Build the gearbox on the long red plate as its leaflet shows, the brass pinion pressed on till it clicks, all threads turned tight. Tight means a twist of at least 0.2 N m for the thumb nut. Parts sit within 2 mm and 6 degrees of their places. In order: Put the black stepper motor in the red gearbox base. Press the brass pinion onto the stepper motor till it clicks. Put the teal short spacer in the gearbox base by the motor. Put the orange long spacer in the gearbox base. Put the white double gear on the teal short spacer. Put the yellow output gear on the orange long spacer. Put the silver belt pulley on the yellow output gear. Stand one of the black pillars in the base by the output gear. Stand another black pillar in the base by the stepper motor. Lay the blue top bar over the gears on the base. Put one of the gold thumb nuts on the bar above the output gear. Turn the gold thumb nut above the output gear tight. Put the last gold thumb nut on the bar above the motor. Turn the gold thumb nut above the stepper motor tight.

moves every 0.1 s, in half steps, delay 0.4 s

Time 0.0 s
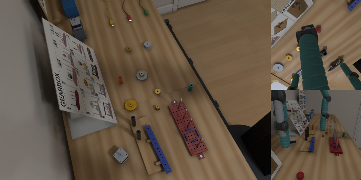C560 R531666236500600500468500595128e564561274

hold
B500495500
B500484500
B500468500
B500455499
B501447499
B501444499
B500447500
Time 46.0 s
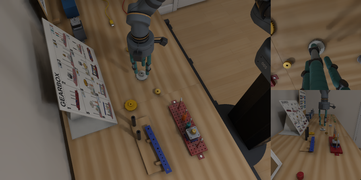C560 R494699392501600499424501566042e534583393

R500522500
R500542500502500500500
R500546502
R500538500
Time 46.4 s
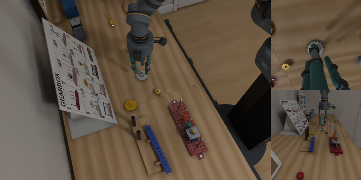C560 R494700392500600500424500566042e534583392

R500520500
hold
hold
R502500500500500500460
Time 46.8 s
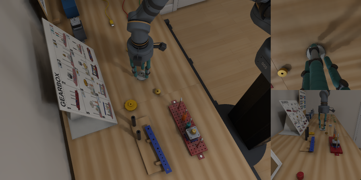C560 R494709392501600501424500566042e530589392

R500500500500500500460
R500500500500500500460
hold
hold
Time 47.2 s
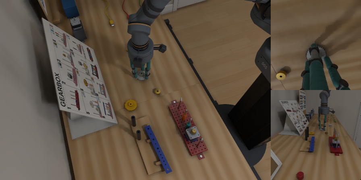C560 R494709392500600501424500566041e530589392

hold
hold
hold
R500478500
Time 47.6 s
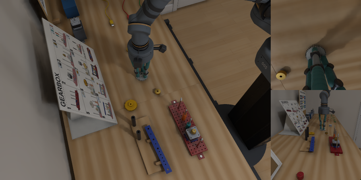C560 R494709392500600501424500565023e530589392

R502456496
R515440479
R531436456
R544444435
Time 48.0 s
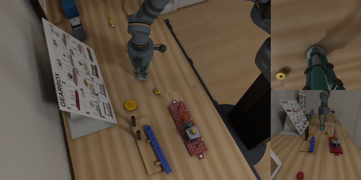C560 R494709392500600501424500566022e530589392

R551454423
R553460421
R553460421e547462459
R555460421e545466459
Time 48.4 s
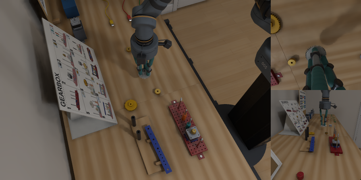C560 R500695383499600501424499566022e538576387

R555460421
R555466419
R555470417
R557480415
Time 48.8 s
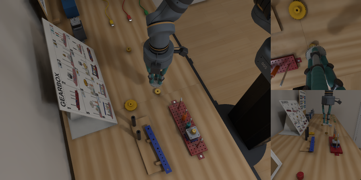C560 R512685366499600501424499565022e548566377

R557490415
R557502415
R555508417
R546512433
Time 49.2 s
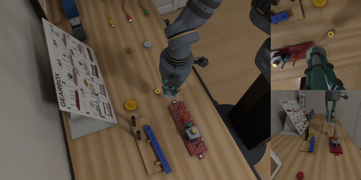C560 R525679348499600501424499566022e557560367

R535512450
R518506473
R504502492
R500500500
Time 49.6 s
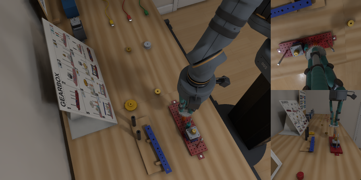C560 R535680333500600501424499566022e560559358

hold
hold
R500508500500496500500
R502514502500494500500e502512500
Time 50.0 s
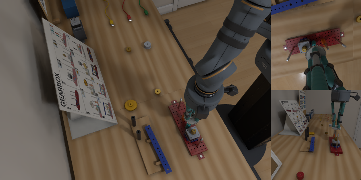C560 R539681328500600500424500565022e562560354

R502518502e498514498
R500520500500498502500
R498532500
R500542500
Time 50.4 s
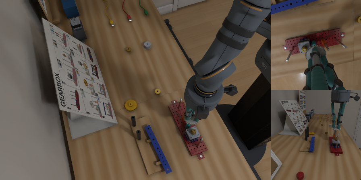C560 R539682328500600501423500564022e561560353

R500542500
R500538500
R500530500
R500522500
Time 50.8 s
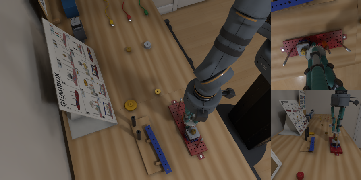C560 R539688328500600501422499563022e560564351

R500512500
hold
hold
R500502500500500500510
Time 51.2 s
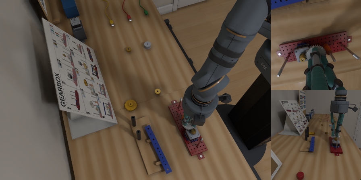C560 R539696328500600501422499563022e557570348

hold
hold
hold
hold
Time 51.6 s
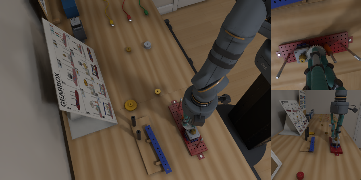C560 R539697328499600501422499563022e556571347

hold
hold
hold
R500486500
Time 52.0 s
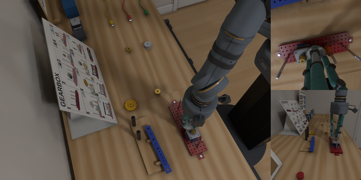C560 R539697328499600501422499563032e556571347

R500470500
R500452500
R496442502
R471446512
R444458527500498498500
R424482535500496498500
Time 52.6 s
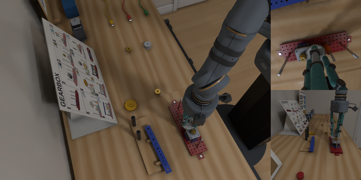C560 R539694328499600500422499563032e558568348

R416506539
R416522539502498500500
R418530539502496502500
R418536539500496502500
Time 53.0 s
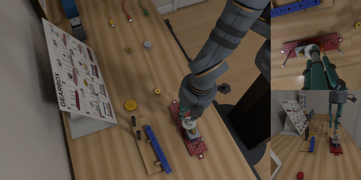C560 R533682331500600500422500563032e558562355

R419538539e447550521
R420538537500498502500
R419538539500496502500
R420538537500496502500
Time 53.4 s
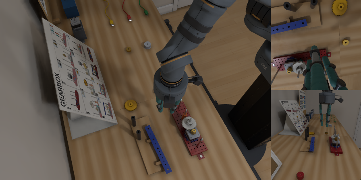C560 R515686339501600501420500561032e546567359

R422538535500496504500
R434532530
R453522523
R473512512
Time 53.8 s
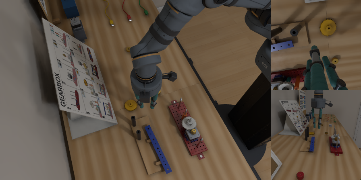C560 R497694348502600500419501559032e534578363

R492504504
hold
hold
R500520498
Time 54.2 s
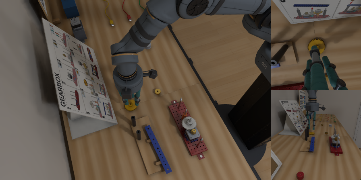C560 R482701354501600500418501557032e524589367

R500538498
R500540498
R500530498
R500518500
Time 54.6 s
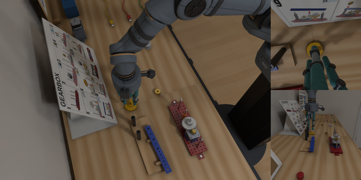C560 R482701354500600500418500557032e524589367

hold
hold
hold
hold
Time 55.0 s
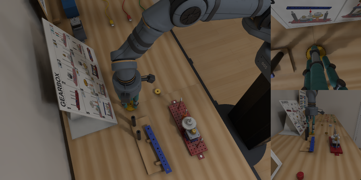C560 R482709354500600500418500557032e522594365

R500500500500500500468
hold
hold
hold
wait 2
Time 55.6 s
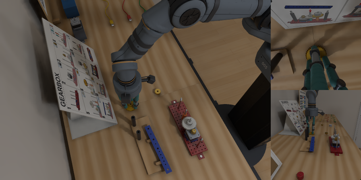C560 R482710354500600500418500557032e522594366

hold
hold
hold
hold
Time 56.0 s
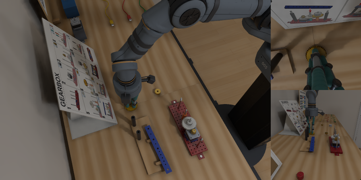C560 R482710354500600500418500557016e522594366

R500478500
R504454498
R527438492500502500500
R553434483500504498500
R576440474500504498500
R588452471500504498500
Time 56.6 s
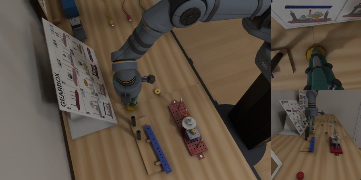C560 R482708354500600500418500557016e523593366

R592456469500506498500e563448490
R592456469500506496500e565452492
R592456471500504496500
R592460469500504498500
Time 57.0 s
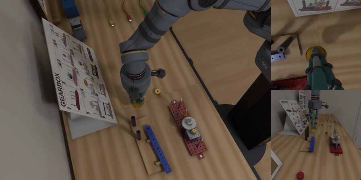C560 R492694351499600500419499559016e532579365

R594466468500506498500
R594474470500506496500
R582486475500504496500
R561494480500504498500
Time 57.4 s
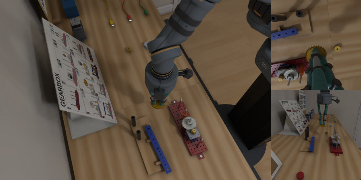C560 R515683344499600500422499562016e551564363

R533498488
hold
hold
hold
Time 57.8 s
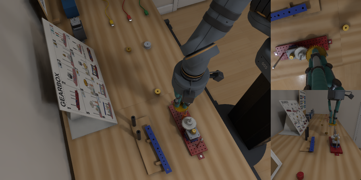C560 R532679338499600500424499565016e560559361

R500500500
hold
R500504500
R500518500500494500500
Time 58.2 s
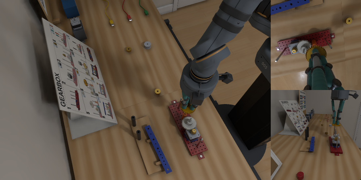C560 R536678337499600500425500566016e562558361

R500532500500490500500
R500532500
R500524500
R500524500498498500500
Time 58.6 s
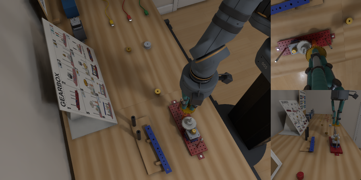C560 R536680337500600500424500565016e561559360

R500530500
R500532500500500500500
R500530500
R502524500
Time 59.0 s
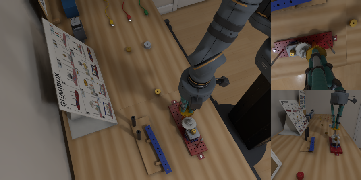C560 R536686337500600500422500562016e559562358

R500518500
R500510500
hold
hold
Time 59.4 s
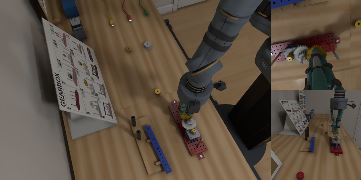C560 R536693337500600500422500562016e556566355

R502500500500500500511
hold
hold
hold
hold
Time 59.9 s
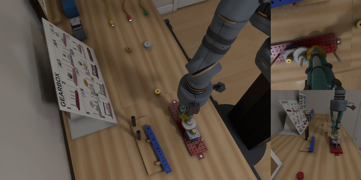C560 R536694337500600500422500562016e555568354

hold
R498488500
R498472500
R500454500e525472522
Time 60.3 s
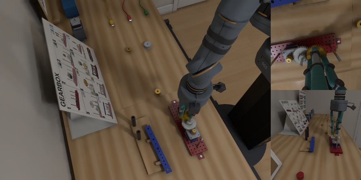C560 R536694337500600500422500562027e555568354

R500444504
R490442529
R480448559500502498505
R471470582
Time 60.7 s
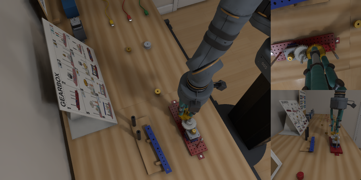C560 R536688337499600500422500562027e558564357

R468494596500502500507
R468508600
R468512600502502500503
R466518598
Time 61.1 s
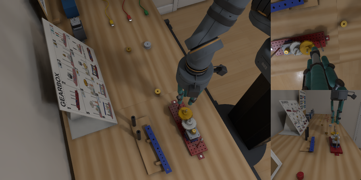C560 R532678348500600499422500562032e561557368

R466522598502502500503
R468526596
R468528596502502502503e483530557
R468528596
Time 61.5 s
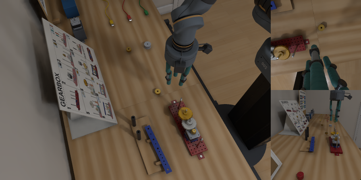C560 R526680367500600499423501563037e559558378

R470528596502500502503
R468528596502502500500
R466528596502502500503
R466530596
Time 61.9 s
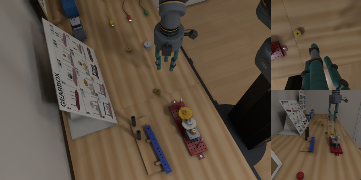C560 R518686388500600499423501564043e553564390

R468530596
R468528594502502502500
R467526590502502502504
R471522576
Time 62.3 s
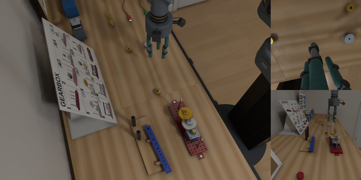C560 R510693412501600499424501565048e546574406

R478518559
R488510531
hold
hold
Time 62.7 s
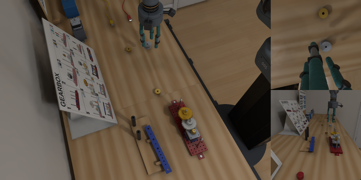C560 R504698432501600499424501565052e542583418

hold
R498522500
R498542500
R498544500
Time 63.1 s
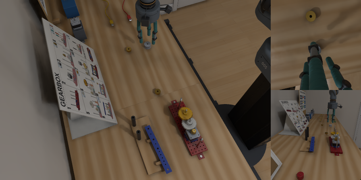C560 R502700435500600500424500565052e542585420

R498534500
R500520500
hold
hold
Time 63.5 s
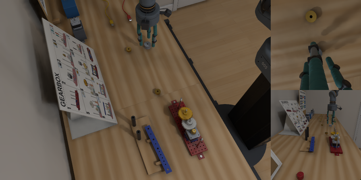C560 R502706436500600500424500565052e540589420

hold
hold
R500500500500502500460
R500500500500502500460
R500500500500500500460
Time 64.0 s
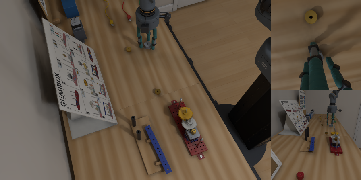C560 R502709436500600500424500565052e539592421

R500500500500498500460
R500500500500500500461
hold
hold
hold
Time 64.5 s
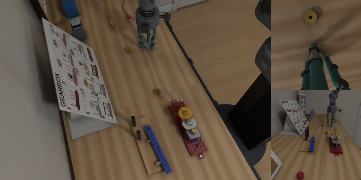C560 R502709436500600500425500566035e539592421

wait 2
R500478500
R500456494e518472493
R510444469
R522444441
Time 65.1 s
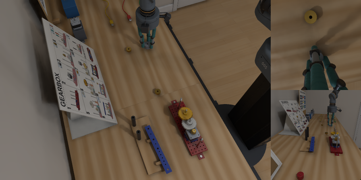C560 R502709436500600500425500566032e539592421

R527456419
R530470408
R532476404
R534476404
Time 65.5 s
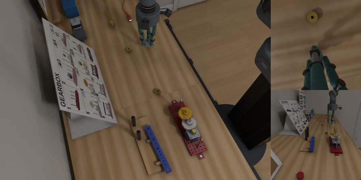C560 R503700431499600501425499566032e543582416

R534476404
R532476404
R532476404
R532474404
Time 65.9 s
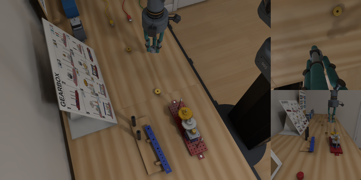C560 R509693414499600501425499566032e546574407

R532474402
R532476404e525480445
R532476404e527482448
R532476404e523480447
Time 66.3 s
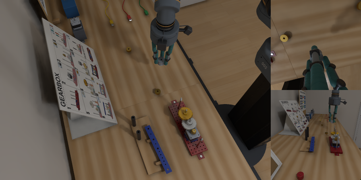C560 R517688393499600501425499566032e551566394

R532480402e521486447
R532484402
R532488402
R532494406
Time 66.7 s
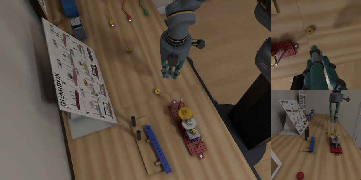C560 R524682372499600501425499566032e557561381

R525498419
R518498439
R510500467
R505500490
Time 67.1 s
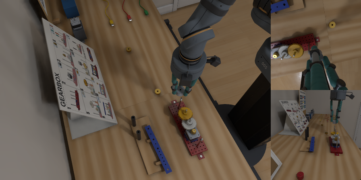C560 R531679350500600501425499566032e561558369

hold
hold
hold
hold
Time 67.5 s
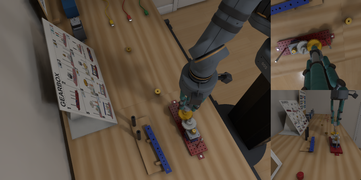C560 R536678337500600501425499566032e562558360

R500518500
R500534502
R498532502
R498524500
